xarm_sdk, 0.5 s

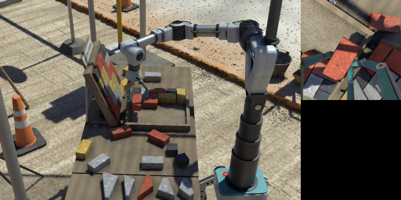R 655 -75 963, 8 -1 -100, 99 -7 8, 31, tips 0 -55 200, 5 2 198, -5 2 198. Base. Camera 647 1798 2288, -4 -82 -58, -100 5 0
arm.set_servo_cartesian([654.7, -75.2, 963.1, 175.6, 0.2, 85.9])
arm.set_gripper_position(149)
arm.move_thumb(0.0, -55.1, 199.7)
arm.move_index(4.6, 2.0, 197.7)
arm.move_middle(-4.6, 2.1, 197.9)
base.move(0.0, 0.0, 0.0)

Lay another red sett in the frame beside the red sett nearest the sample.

arm.set_servo_cartesian([661.4, -81.5, 958.9, 175.3, 0.2, 85.0])
arm.set_gripper_position(143)
arm.move_thumb(0.0, -33.2, 198.0)
arm.move_index(-7.4, -13.3, 190.1)
arm.move_middle(7.0, -12.2, 190.4)
base.move(0.0, -0.1, 0.0)
